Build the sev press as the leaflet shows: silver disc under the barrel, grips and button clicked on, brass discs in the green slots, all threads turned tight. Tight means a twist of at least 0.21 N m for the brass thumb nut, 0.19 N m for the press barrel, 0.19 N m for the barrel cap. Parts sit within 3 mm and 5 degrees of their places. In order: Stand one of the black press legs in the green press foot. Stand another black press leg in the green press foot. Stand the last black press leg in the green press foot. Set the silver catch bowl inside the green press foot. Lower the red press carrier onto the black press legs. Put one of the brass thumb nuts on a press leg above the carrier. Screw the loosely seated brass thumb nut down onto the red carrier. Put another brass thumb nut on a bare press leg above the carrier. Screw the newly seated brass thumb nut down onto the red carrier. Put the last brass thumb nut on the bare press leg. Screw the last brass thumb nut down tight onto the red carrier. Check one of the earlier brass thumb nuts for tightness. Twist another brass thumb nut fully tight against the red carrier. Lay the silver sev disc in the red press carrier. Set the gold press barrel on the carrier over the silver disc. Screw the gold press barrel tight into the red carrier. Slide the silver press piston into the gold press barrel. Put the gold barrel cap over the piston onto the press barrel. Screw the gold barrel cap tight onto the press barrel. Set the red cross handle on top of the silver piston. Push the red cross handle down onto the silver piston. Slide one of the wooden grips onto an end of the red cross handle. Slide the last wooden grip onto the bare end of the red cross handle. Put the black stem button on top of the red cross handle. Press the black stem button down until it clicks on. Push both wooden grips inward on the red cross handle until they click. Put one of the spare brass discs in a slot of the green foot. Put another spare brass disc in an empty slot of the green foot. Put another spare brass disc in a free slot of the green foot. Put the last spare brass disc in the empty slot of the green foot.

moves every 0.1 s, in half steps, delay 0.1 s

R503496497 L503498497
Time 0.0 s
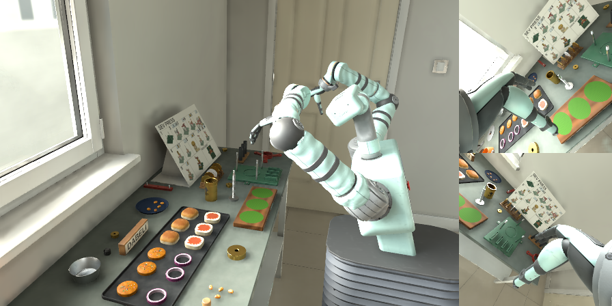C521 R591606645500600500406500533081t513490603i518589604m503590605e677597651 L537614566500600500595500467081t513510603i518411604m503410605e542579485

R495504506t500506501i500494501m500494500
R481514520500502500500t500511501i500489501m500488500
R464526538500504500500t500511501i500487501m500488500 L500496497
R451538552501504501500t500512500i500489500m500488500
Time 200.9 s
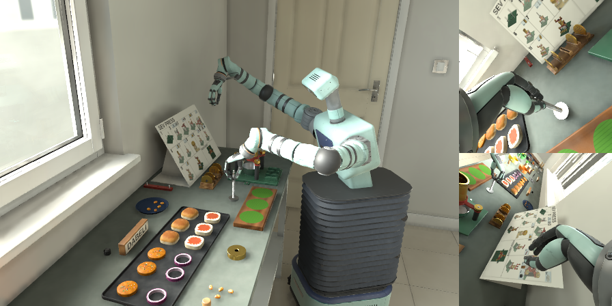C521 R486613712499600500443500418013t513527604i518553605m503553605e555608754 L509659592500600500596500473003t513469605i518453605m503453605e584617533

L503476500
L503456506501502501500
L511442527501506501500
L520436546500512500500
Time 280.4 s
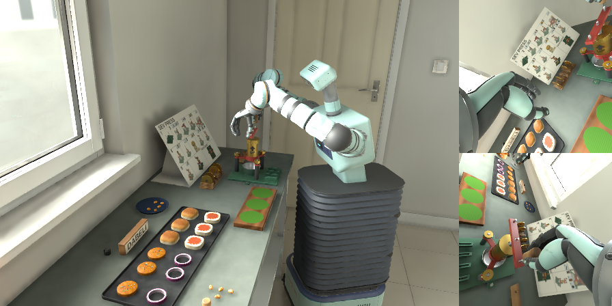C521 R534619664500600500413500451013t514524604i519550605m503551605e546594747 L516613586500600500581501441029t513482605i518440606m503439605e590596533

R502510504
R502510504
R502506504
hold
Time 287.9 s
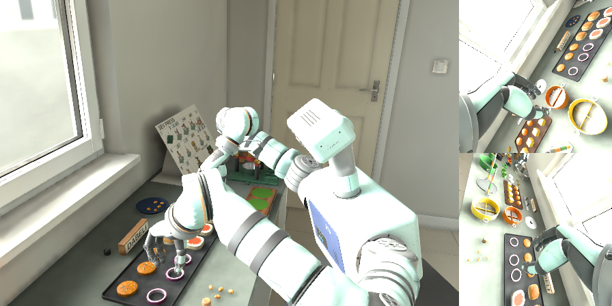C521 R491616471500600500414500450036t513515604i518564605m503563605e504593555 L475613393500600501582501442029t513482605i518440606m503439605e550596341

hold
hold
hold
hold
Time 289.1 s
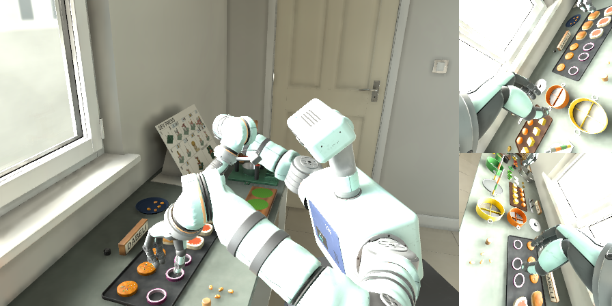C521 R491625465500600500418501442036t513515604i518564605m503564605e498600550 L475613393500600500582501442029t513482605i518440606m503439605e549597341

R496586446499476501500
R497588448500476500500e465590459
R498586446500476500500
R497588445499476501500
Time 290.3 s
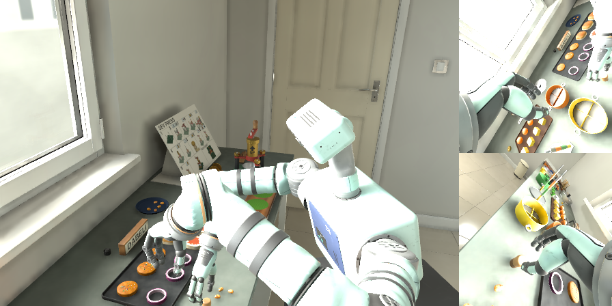C521 R488670438500600500449500414036t513515604i518564605m503564605e489638530 L475613393500600500582501442029t513482605i518440606m503439605e549596341

hold
R507508507
R512520511
R510530510501500499500
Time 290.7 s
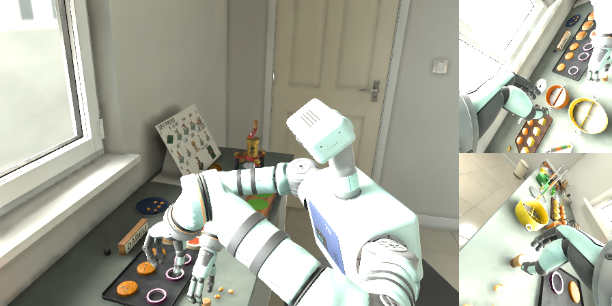C521 R488672438500600500449500414036t513515604i518564605m503564605e489640532 L475613393500600500582501442029t513482605i518440606m503439605e549597341

R506536505
R503532503
R503520503
R504508501
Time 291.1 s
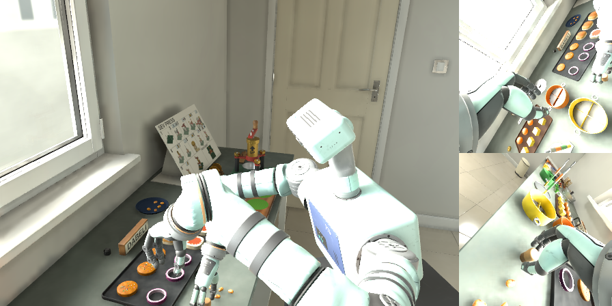C521 R489678439500600501449501414036t513515604i518564605m503564605e491644532 L475613393500600500582501442029t513482605i518440606m503439605e549597341

hold
R501498501
Rt500503500i500497500m501498500
Rt500505500i500495500m501495500
Ri500495500
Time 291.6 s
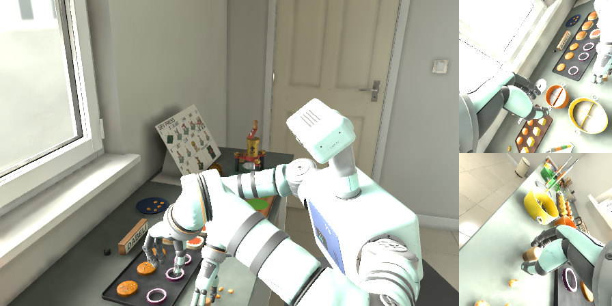C521 R489680439500600501449501414034t513516604i518562605m503563605e491645532 L475613393500600500582501442029t513482605i518440606m503439605e549596341

Rt500504500i500494500m500495500
Rt500504500i500494500m500495500
Ri500494500m500495500
Rt500504500i500494500m500495500
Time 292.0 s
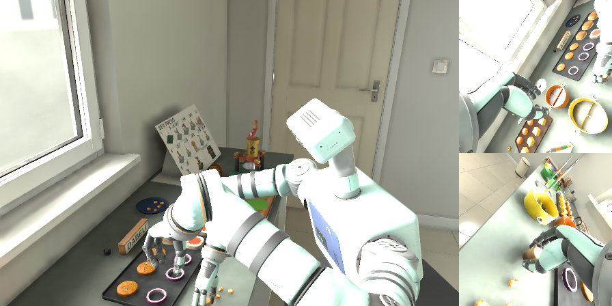C521 R489680439500600501449501414022t513521604i518555606m504556605e491645532 L475613393500600500582501442029t513482605i518440606m503439605e549596341

Rt500504500i500494500m500495500
Rt500499500i500499500m500495500
Rm500497500
Rt501507498i499494498m500499499
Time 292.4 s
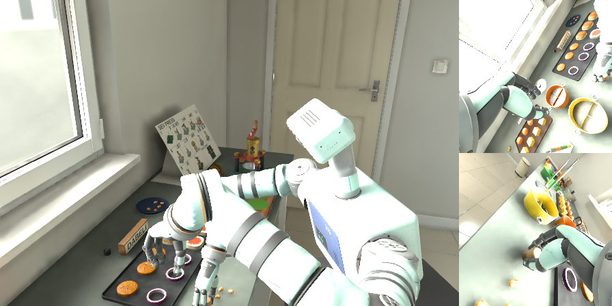C521 R489680439500600501449501414017t513522605i518552606m504552605e491645532 L475613393500600500582501442029t513482605i518440606m503439605e549596341

Rt501514497i499491497m500499499
hold
Rm500498499
Rt501511497
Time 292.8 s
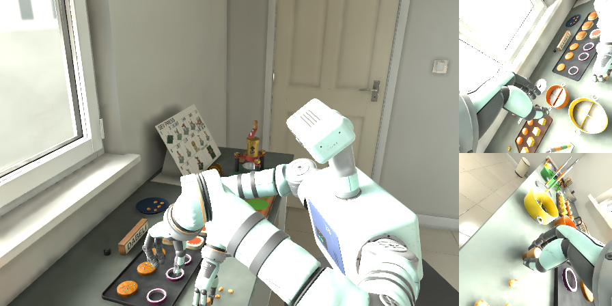C521 R489680439500600501449501414015t513524604i518551605m504552605e491645532 L475613393500600500582501442029t513482605i518440606m503439605e549597341

hold
hold
R501480501
R502458504
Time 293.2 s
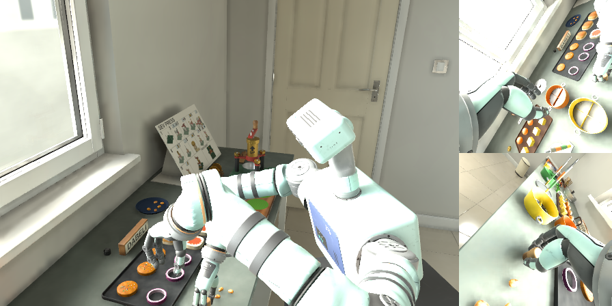C521 R489679439501600501449501414015t512524604i518551605m504552605e491644532 L475613393500600500582501442029t513482605i518440606m503439605e549597341

R495436514499504501500
R489422526500506500500
R487414534500506500500e498446528
R484410540500506500500e502446532
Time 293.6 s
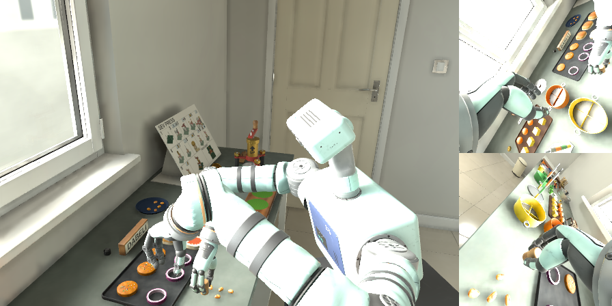C521 R487663444500600500446500416015t512524604i518551605m504552605e489633536 L475613393500600500582501442029t513482605i518440606m503439605e550596341

R483408542500508500500t501512497i499491497m500496498
R481408543500508500500t501513496i499490497
R481408543500508500500t502515495i499489496
R483410542500506500500
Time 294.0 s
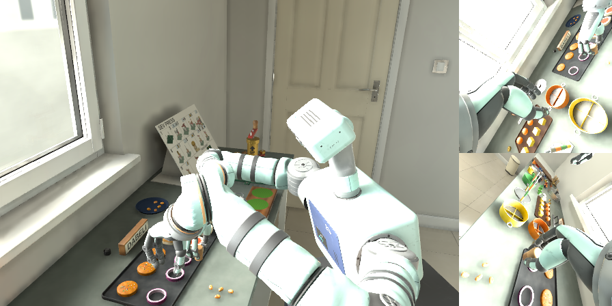C521 R483646452500600500442500419014t512524604i517551606m503551605e491622542 L475613393500600500582501442029t513482605i518440606m503439605e550596341

R484410540500506500500t501512497i500490497
R484410540501508499500t501510497i500492497m500497499
R486418539501508499500
R488430533500506500500
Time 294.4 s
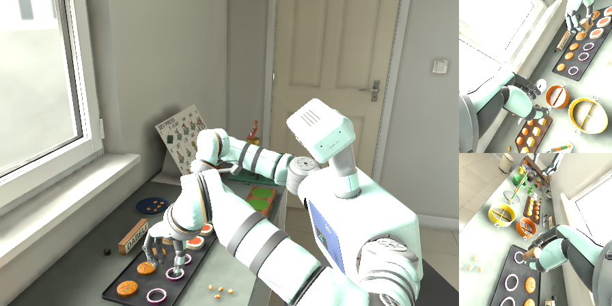C521 R479625462501600500437500422014t512524604i518550605m503552605e496607549 L475613393500600500582501442029t513482605i518440606m503439605e550596341

R492450523i499493498
R495468514
R497484509
R500494503501502501500
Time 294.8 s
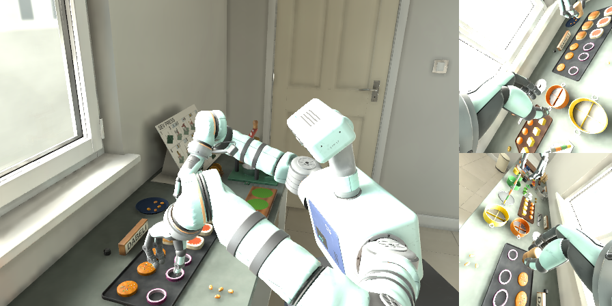C521 R477617465501600500436500423014t512524604i518550606m503552605e498603551 L475613393500600500582501442029t513482605i518440606m503439605e549596341

hold
hold
hold
B501497495
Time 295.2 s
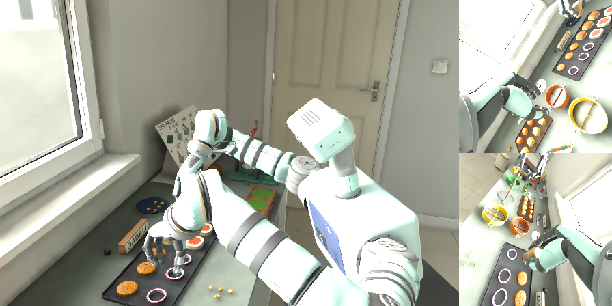C521 R477617465500600500435500424014t512524604i518551606m503552605e498603551 L475613393500600500582501442029t513482605i518440606m503439605e549596341

B502491485
B503484474
R500498511 B504478465
B504472455
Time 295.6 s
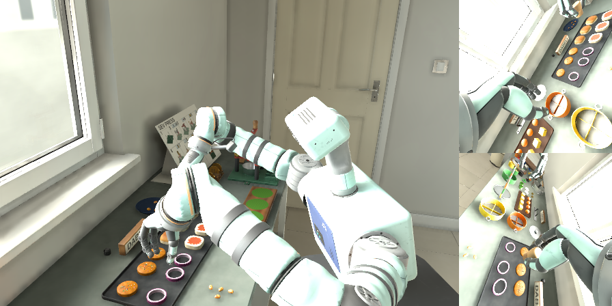C521 R476617480500600501430501428014t512524604i518551606m503552605e502603564 L467613408500600501577501437029t513482605i518440606m503439605e538596351

B505467447
B506463439
B506459433
B506456428
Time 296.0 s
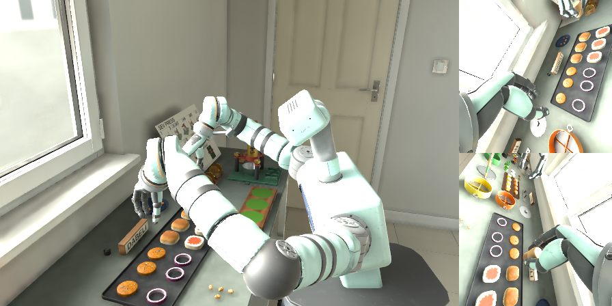C521 R476617518500600501418501442014t512524604i518551606m503552605e517603596 L454613449500600501565501424029t513482605i518440606m503439605e514596380

B507453424
B507452422
B506451422
B506452422
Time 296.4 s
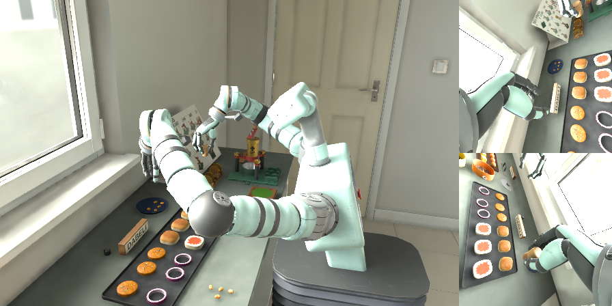C521 R486618567501600500407501463014t512524604i518551606m503552605e545603633 L449613505500600500545500411029t513482605i518440606m503439605e491596423

B506454424
B506456428
B506458433
B506462439
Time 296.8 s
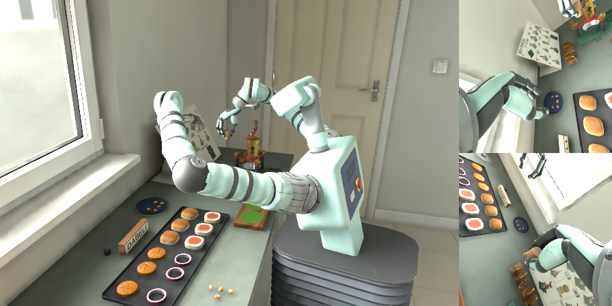C521 R504617605500600500402500482014t512524604i518551606m503552605e570603655 L455613551500600500526500404029t513482605i518440606m503439605e481596457

B505468447
R500496494500500500500 B504473455
R500496492 B504478465
B503485475
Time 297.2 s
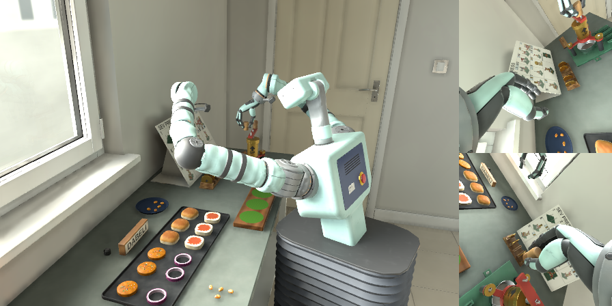C521 R524617634500600499400500499014t512524604i518551606m503552605e602603674 L468612589500600500510500401029t513482605i518440606m503439605e477596497

B502491485
Rt501510498i500491497
hold
hold
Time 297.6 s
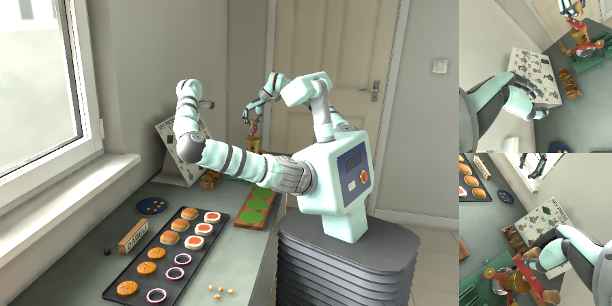C521 R527617638500600500400500501014t512524604i518550606m503552605e606603676 L470613594500600500507500400029t513482605i518440606m503439605e477596503

hold
hold
R502508504499500501500
R500516506497498503500
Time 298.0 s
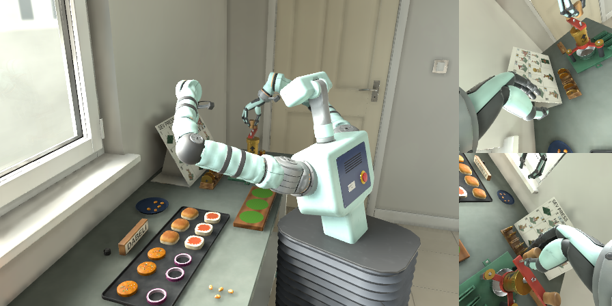C521 R527618638500600499400500501014t512524604i519550606m503552605e606604677 L469613594500600501507501400029t513482605i518440606m503439605e477596503

R499516504
R500512503
R500504500
R501500499
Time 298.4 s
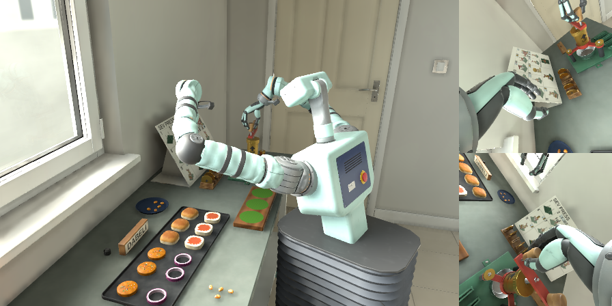C521 R527621639499600499400499500014t512524604i519550606m503552605e607606677 L469613594500600501507501400029t513482605i518440606m503439605e477596503

R501506499t503511497
R503512500499500501500
R503516500
R503516500
